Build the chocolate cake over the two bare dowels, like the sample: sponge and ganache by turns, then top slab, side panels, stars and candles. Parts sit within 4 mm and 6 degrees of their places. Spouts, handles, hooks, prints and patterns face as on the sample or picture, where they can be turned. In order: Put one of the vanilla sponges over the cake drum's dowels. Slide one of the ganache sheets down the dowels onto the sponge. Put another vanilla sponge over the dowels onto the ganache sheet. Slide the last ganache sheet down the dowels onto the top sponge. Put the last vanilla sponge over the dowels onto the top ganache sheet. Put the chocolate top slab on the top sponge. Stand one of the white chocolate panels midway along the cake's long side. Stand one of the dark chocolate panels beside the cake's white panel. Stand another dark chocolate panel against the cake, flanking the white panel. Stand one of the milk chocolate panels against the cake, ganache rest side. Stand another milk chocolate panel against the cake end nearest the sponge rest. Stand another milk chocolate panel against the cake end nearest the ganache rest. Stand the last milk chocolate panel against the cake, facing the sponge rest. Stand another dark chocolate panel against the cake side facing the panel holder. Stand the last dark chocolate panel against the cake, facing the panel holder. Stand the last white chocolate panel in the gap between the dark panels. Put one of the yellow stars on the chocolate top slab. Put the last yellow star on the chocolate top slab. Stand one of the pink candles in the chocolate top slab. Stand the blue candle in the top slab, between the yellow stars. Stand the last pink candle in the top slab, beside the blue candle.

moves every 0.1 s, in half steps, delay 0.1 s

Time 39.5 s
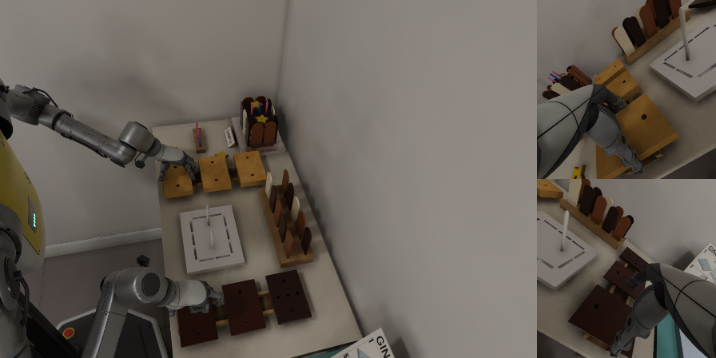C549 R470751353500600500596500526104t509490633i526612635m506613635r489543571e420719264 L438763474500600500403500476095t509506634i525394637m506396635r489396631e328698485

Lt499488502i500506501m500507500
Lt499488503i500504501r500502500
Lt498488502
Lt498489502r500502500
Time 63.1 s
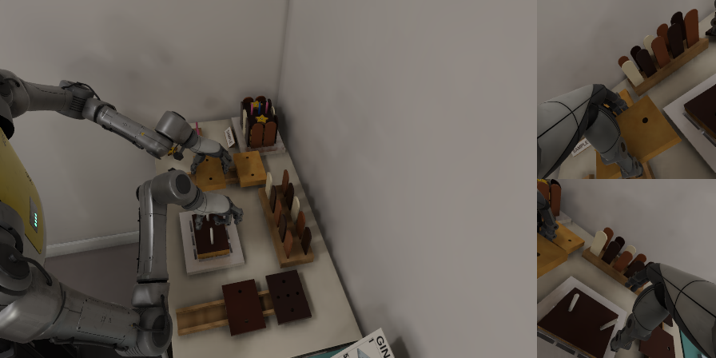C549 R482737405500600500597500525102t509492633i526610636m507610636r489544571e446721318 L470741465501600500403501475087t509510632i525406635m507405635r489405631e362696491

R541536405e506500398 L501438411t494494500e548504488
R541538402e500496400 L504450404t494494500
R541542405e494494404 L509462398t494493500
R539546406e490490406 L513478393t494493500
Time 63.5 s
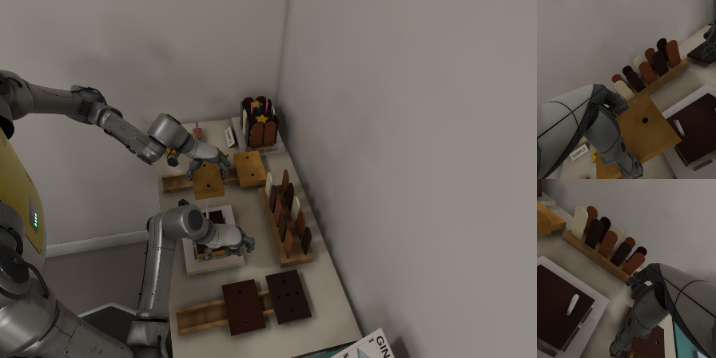C549 R491745386500600500597500526104t509490633i526612635m507612636r489544571e446721297 L471731445501600500403501475087t509510632i525406635m507405635r489405631e373699486

R539548406e488486410 L516490394t494493500
R535544411499500498500e488482418 L516500401t494494500
R534540420 L513506410t494494500
R527532437 L508506431t494494500
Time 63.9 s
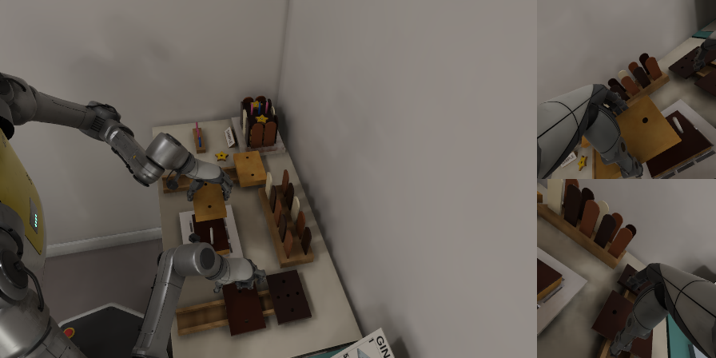C549 R500755367500600500597500526104t509489633i525612635m507612636r489544571e443718279 L475731425500600500403500475087t509510632i525406635m507405635r489405631e385705474

R516522457500500500500 L504504453t494494500
R507508478 L501502477t494494500
Lt494494500
Lt494494500
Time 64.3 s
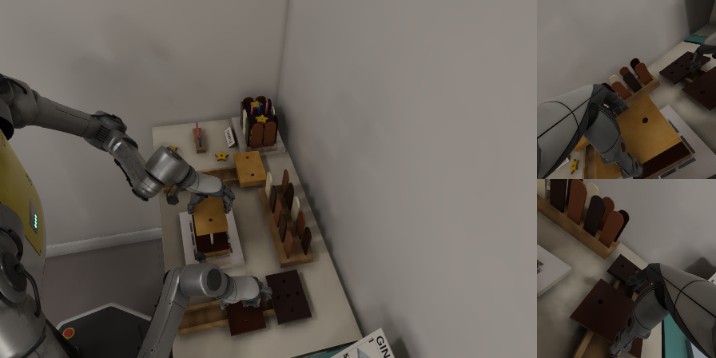C549 R503758361500600500596500526104t509489633i525612635m507612636r489544571e442716273 L476732418500600500403500475087t509510632i525406635m507405635r489405631e389707470

R497498502 Lt494493500
L497498500t494493500
Lt494493500
Lt494494500
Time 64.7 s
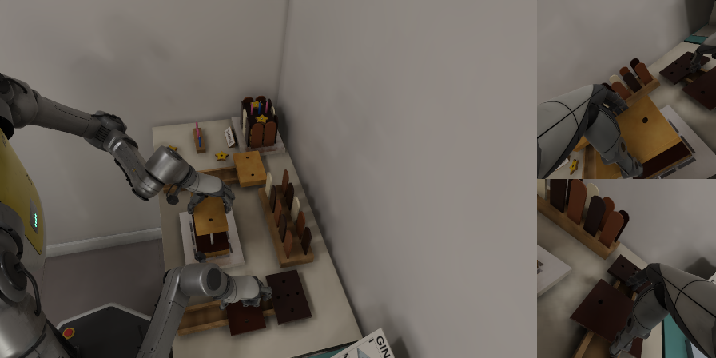C549 R502758361500600500597500526104t509489633i525612635m507612636r489544571e442716273 L476732418500600500403500475087t509509632i525406635m507405635r489405631e389707470

Lt494494500
Lt494494500
R496498505 L495498503t494494500
Lt494494500
Lt494494500
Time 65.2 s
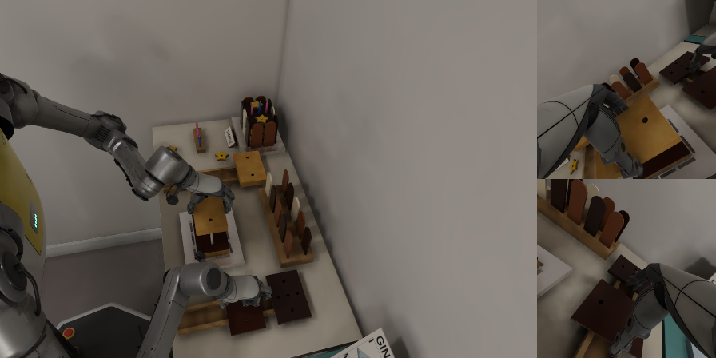C549 R502758362500600500597500526104t509489633i525612635m507612636r489544571e442716274 L475732418500600500403500475087t509510632i525406635m507405635r489405631e388707470

Lt494494500
Lt494493500
Lt494493500
L499502498501500502500t494493500m500504499
L498508497504498502500t494494500
L498510497t494494500
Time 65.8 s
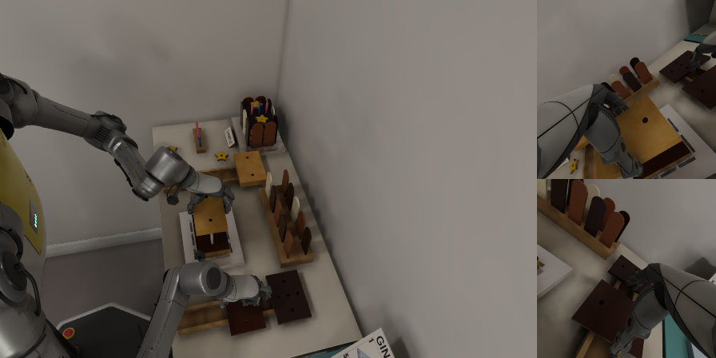C549 R502758362500600500597500526104t509489633i525612635m507612636r489544571e442716274 L475733418499600501403500475087t509510632i525406635m507406635r489405631e389707469

L497510500t494494500
L497512500t494493500m500503500
L497514500t495493500
L497510500t495493500
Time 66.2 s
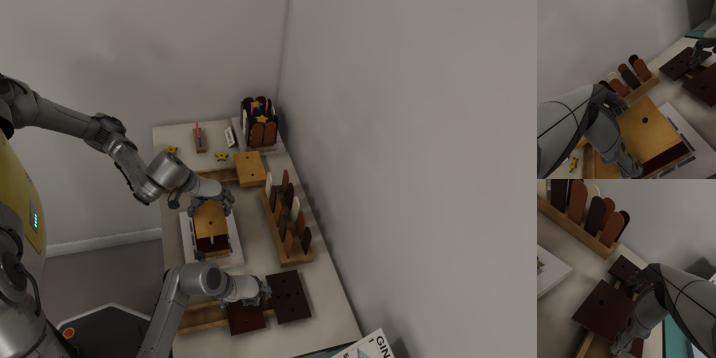C549 R502758362500600500597500526104t509489633i525612635m507612636r489544571e442716274 L476736418499600502403500474087t509509631i525406635m507405635r489405631e388708468

Lt494494500
Lt494494500
Lt494494500
Lt495494500
Lt495494500
Lt495494500
L497506502t495494500
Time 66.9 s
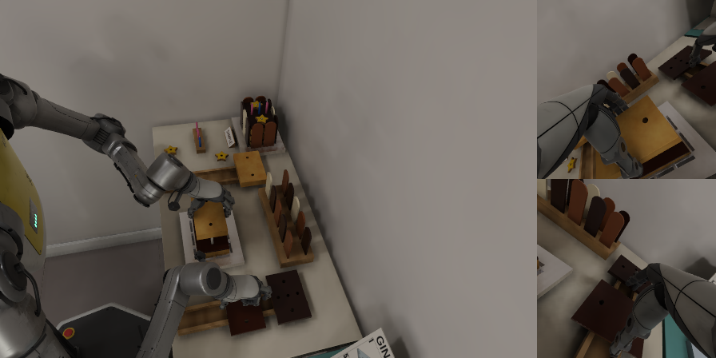C549 R502758362500600500597500526104t509489633i525612635m507612636r489544571e442716274 L476737418499600502403500475087t509510631i525406635m507405635r489405631e388708468

L497516502t495494500
L496530501t495494501e494502502
L497540500t495494501
L497546502t495494500
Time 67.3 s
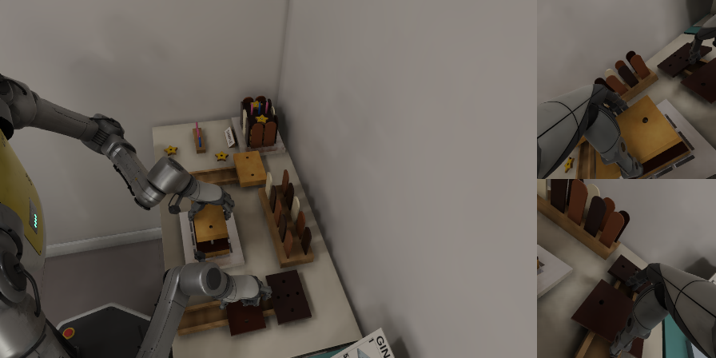C549 R502758362500600500597500526104t509489633i525612635m507612636r489544571e442716274 L476742418499600502403500475087t509510632i526407635m507405635r489405631e386709468

L497548502t495493500
L496548501t495493500
L497546502t495494500
R498506501 L497540502t495494500
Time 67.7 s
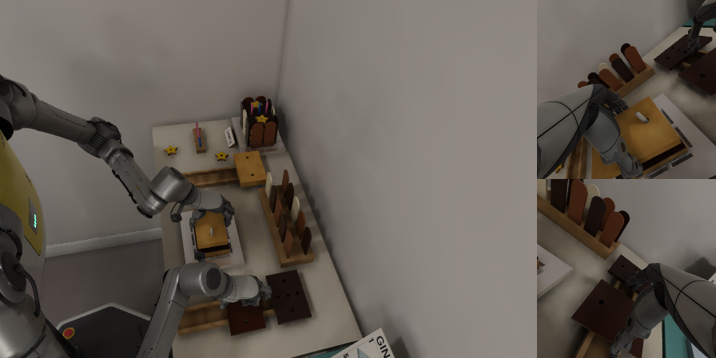C549 R502758361500600500597500526104t509489633i525612635m507612636r489544571e442716274 L476751418499600502403500475087t509509632i526407635m507406635r489405631e383711466

R498516501 L496532501t495494500
R497526500500498500500 L496526501t495494501
R497534500t500502501i500498501m500498500 L496522501t496495501i499507501m500503500
R497534500 L496514501t498497500i500503500m500501500r500501500
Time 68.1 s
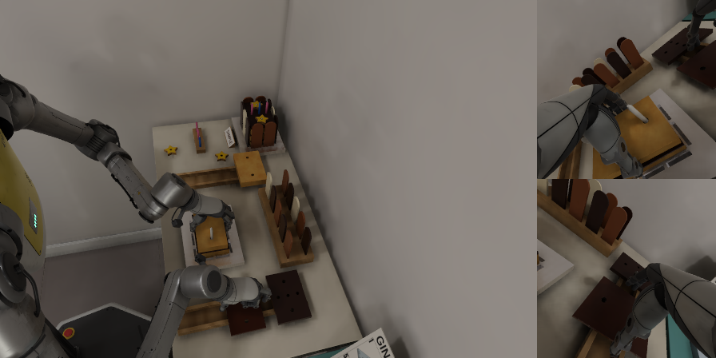C549 R502764362500600500596500527104t509490633i525612635m507612636r489544571e441717274 L476756418499600502403500475088t509510632i526407635m507406635r489405631e382713465

R497526500 L496508501t500500499i501500500m500499500r500499500
R497514500 Li500500499
Lt500501499i500499500m500499500r500499500
Rt500502501 Lm500499500r500499500
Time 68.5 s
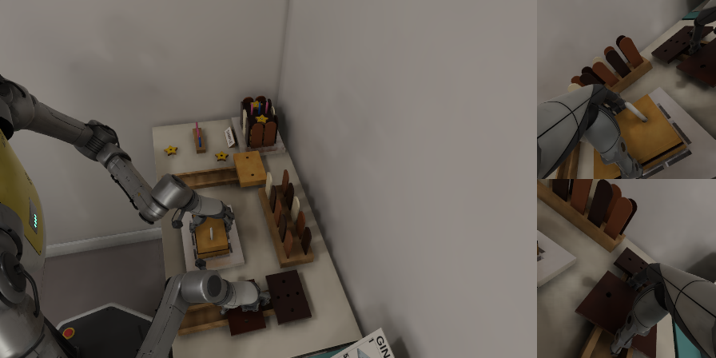C549 R502768361500600500596500527104t509491633i525611635m507611636r489544571e439718275 L476757418499600502403500475091t509512631i526404635m507404635r489404631e381713465

Rt500506502i500498501m500497500r500500498 Lt500502498i500498500m500498500r500498500
Rt500507502i500497501r500500497 Lt499507497i499494500m500493500r500493500
Rt500506501i500496501m500497500r500500497 Lt498514496i499486500m499485500r500484500
Rt499505501r500500497 Li499484499m499483499r500486499
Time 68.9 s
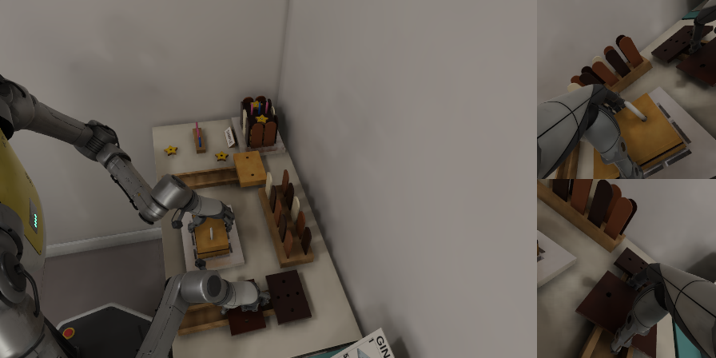C549 R502768361500600500596500527099t509494634i526610636m507608636r489544569e439718274 L475757418499600502403500475103t508519628i525396636m507396635r489395632e381713465

Rt499505501i500496501m500498500r500500497 Lt499506498i499487497m499486497r500487497
Rt499505501i500495501m500497500r500500497 Lt500500499i500493497m500493497
Rt499505501r500500497 Lt500498500
Rt499505501r500501497 Lt500498500
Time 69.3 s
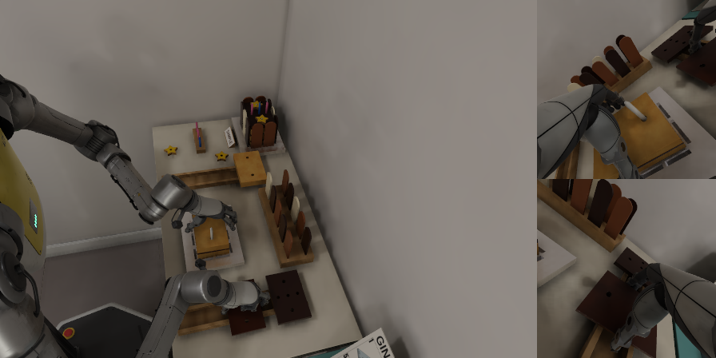C549 R502768361500600500596500527096t509495634i526608636m507607636r489544565e439718274 L475757418499600502403500474103t507524626i525383632m507382632r489382629e381713465

Rt499506501m500498500 Lt500498500
Rt499506501r500501498 Lt500497501
Rt499505500m500498500r500501498
Rt499504500 Lt500498501
Rt499504500m500497500 Lt500497501
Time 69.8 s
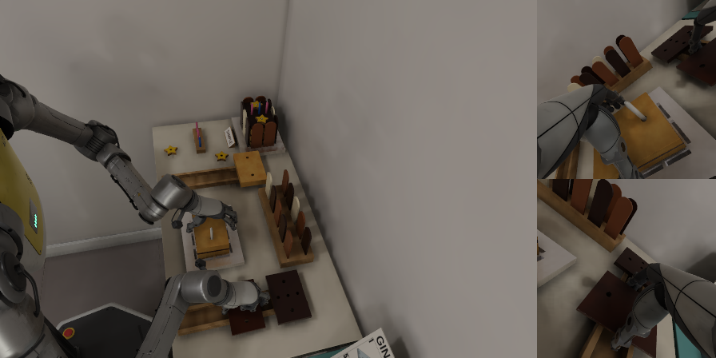C549 R502768361500600500596500527094t510496634i526607636m507606635r489545562e439718275 L475757418499600502403500475103t508521627i525382632m507382632r489382629e381713465

Rt498505500i499496500 Lt500497501
Rt498505500m500497500 Lt500497502
Rt498505501 Lt500497502
R498490501t498506500i500497500m500496500 L497488500t500497502
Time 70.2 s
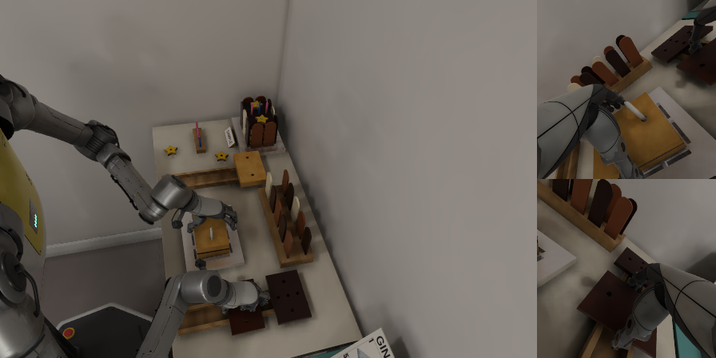C549 R502768361500600500596500527092t510497634i525605636m507605635r489546561e439718274 L475757418499600502403500475103t508518629i525382632m507382632r489382629e381713465

R498480501t498506500i500497500e512494499 L498474501e511490509
R496464508t498506500e517494503 L498456504e515484514
R493448517t498507500i500496500m500496500e520496511 L500444510e517482517
R485432535t498507500m500496500e524500530 L505446531
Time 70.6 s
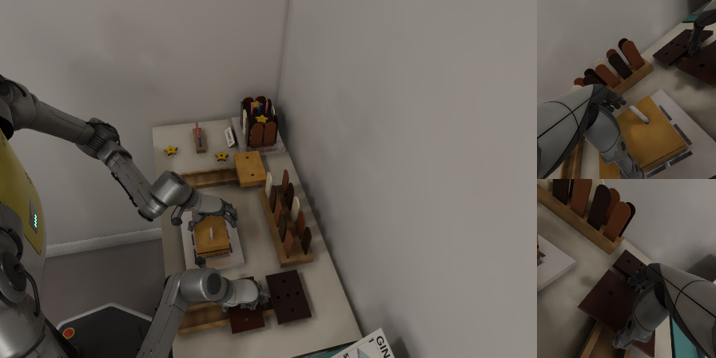C549 R502763363500600500596500527090t510498634i525604636m507604635r489546561e442717275 L475751418499600502403500475103t508515630i525382632m507382632r489382629e383711468

R479420554t498507500i500496500m500495500e529504551 L510458559
R474420570t497507501e532508570 L516474584
R470424580t497507501e532510583 L518488602
R462436585t497507501e527510594 L522498607497500500500
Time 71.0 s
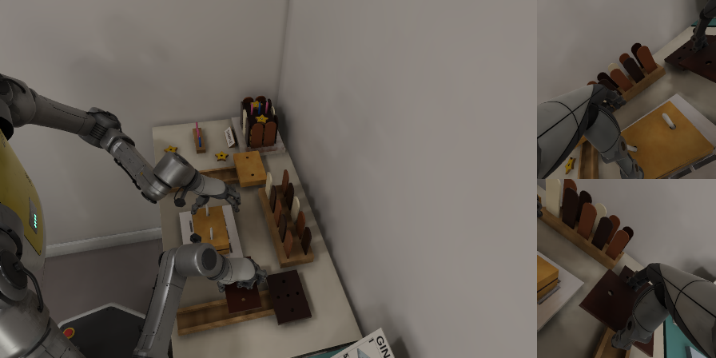C549 R498747374500600500596500527087t510499634i525602635m507602635r489546561e447719288 L478743432499600502403499475103t508515630i525382632m507382632r489382629e382704477

R457446589t497507500m500497500e520508598 L526502606
R451462591t496506500e510506601 L531506603
R448474593t496507500i501497501m500496500e503504601 L534510601
R445484595t496507500i501496501m500495500e494504599 L539516597
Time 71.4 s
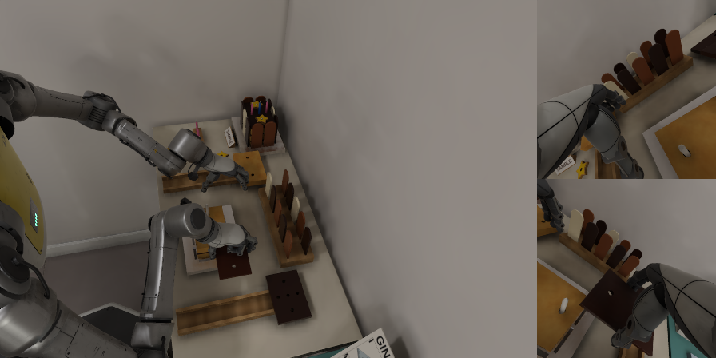C549 R488737394500600500596500527086t510500634i525602635m507602635r489546561e449720309 L485745455499600500403499475103t508515630i525382632m507382632r489382629e380696486

R444492594t496507500e489500596 L542518595500502497500
R446496587t496507500e485498586 L546520593
R450500579t496507500e485494576 L547520591
R464500560t496507500e489494557 L546520585
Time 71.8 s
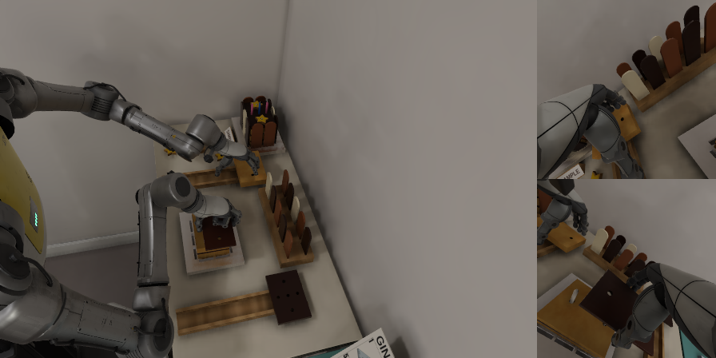C549 R477736413500600499596500527084t510500634i526601636m507601635r489546561e446720327 L494749475499600500403499476103t508515630i525382632m507382632r489382629e384691489

R477502536t496507500e492496537 L543518575
R489500515t496507500m500497500e497498517 L534514555
Rt496506500 L520510532
Rt496506500 L509504513
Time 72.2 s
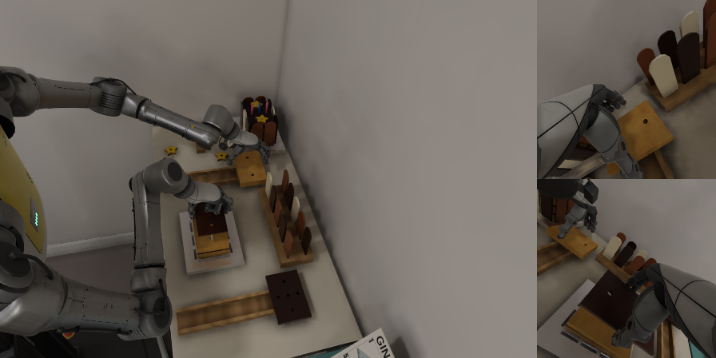C549 R473737421500600500596500527083t510501634i526601636m507601635r489546561e445720332 L503753491499600500403499476103t508515630i525382632m507382632r489382629e391687488

Rt496507500i499497500m500496500
Rt496507500
R498498497500502500500t496507500i500497500
Rt496507500m500496500 L498498497500500500500
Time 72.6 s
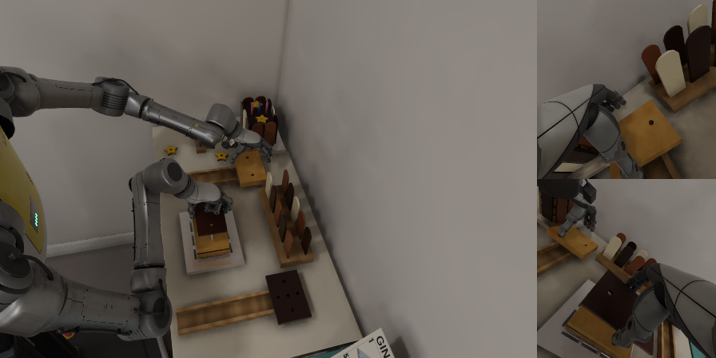C549 R473737421500600500596500527083t511501634i526600636m508600635r489546561e444720332 L503754492500600500403500476103t508515630i525382632m507382632r489382629e391688488

R500498497t496507500
Rt496507500
Rt496507500
R499496496t496507500 L499496496
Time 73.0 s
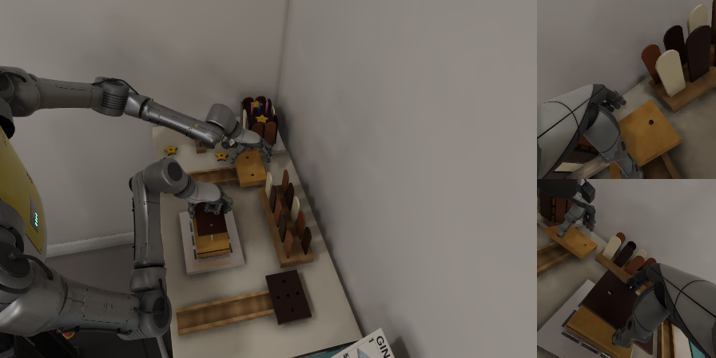C549 R473737421500600500597500526082t511502634i526600636m508600636r489546561e444720332 L503754492500600500403500476103t508515630i525382632m507382632r489382629e391688488

R500496493t496506500 L500496493
Rt496506500
Rt496506500
Rt496507500i500496500m500495500
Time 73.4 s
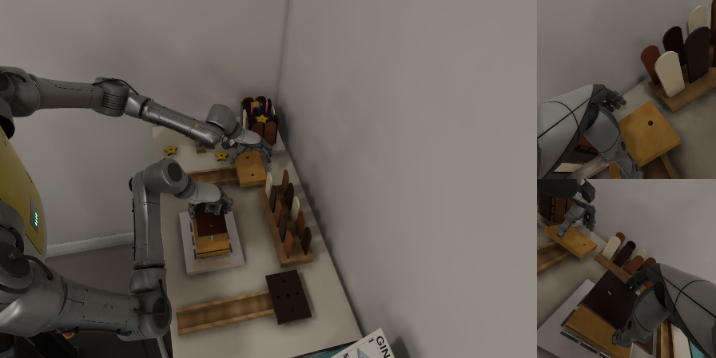C549 R473737420500600500597500526082t511502634i526600636m508600636r489546561e444720332 L503754491500600500403500476103t508515630i525382632m507382632r489382629e391688488

R499498498t496507500
R499500498499500498500t496507500i500497500
R498502497494498495500t496508500
R496504498488496494500t496508500
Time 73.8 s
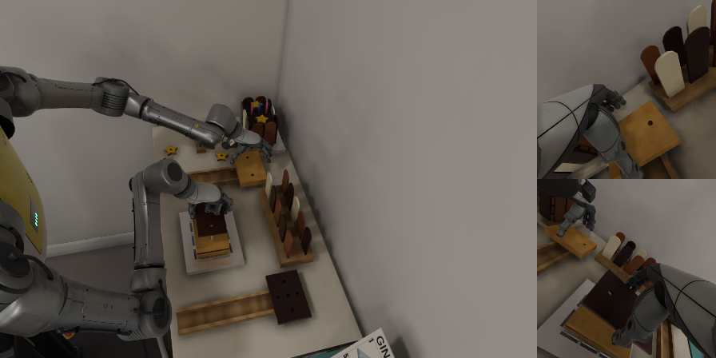C549 R473737420501600498596499527081t511502634i526599635m508599636r489546561e445720332 L503754491500600500403500476103t508515630i525382632m507382632r489382629e391688488

R496506498485498493500t496508500
R494506499487498495500t496507500
R496506498492498496500t496507500
R498508497t496507500
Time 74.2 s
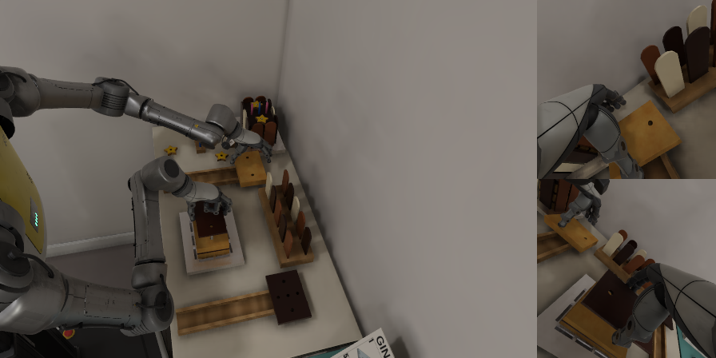C549 R473739420506599489596498529081t511502634i526599635m508599636r489546561e445718335 L503754491500600500403500476103t508515630i525382632m507382632r489382629e391688488

R499512496t496507500
R498512497t496507500
R499506498t496507500
Rt496507500
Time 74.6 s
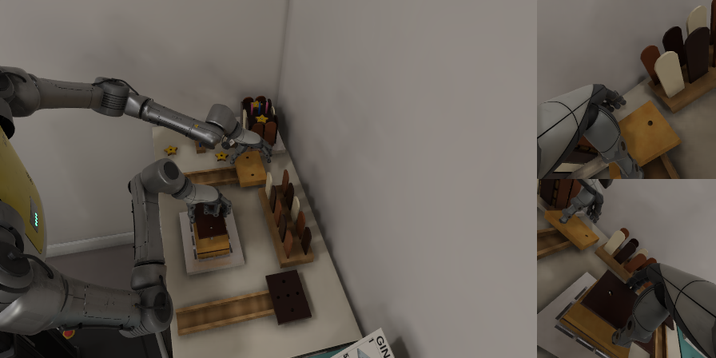C549 R473742420506599489596498529080t511502634i526599635m508599636r489546561e445719334 L503754491500600500403500476103t508515630i525382632m507382632r489382629e391688488

Rt496507500
R498498497t496507500
Rt496507500
Rt496507500
Rt497504500i500498500m500498500
R499502498t499501500i500499500m500499500
R499504498t500499500i500501500m500501500
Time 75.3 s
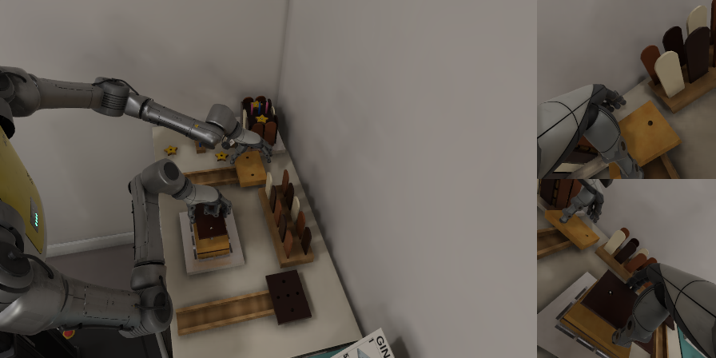C549 R473742420506599489596498529080t511502634i526599635m508599636r489546561e445719334 L503754491500600500403500476103t508515630i525382632m507382632r489382629e391688488

hold
Rt500499500i500501500m500501500
R499494496t500499500i500501500m500501500
R499488496t499496500i500504500m500504500
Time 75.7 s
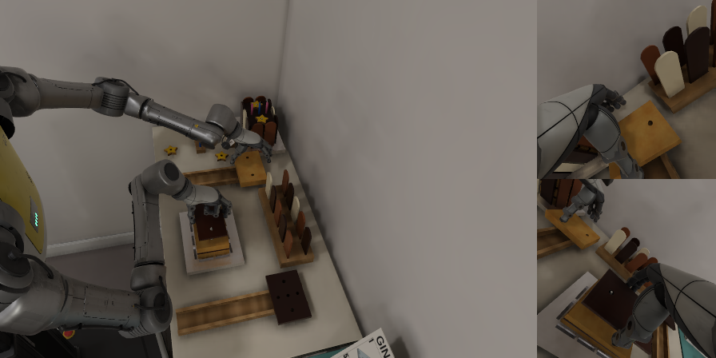C549 R473742420506599489596498529084t510500634i527601635m508601636r489546561e445719334 L503754491500600500403500476103t508515630i525382632m507382632r489382629e391688488

R498478497t499493500i500508500m500508500r500499504
R497470500t500501500i499497500m499498499r500498510e511490512
R497466507501500502500t500501500i499489500m499491499e513488518
R496470515505502504500t500499500m499489500
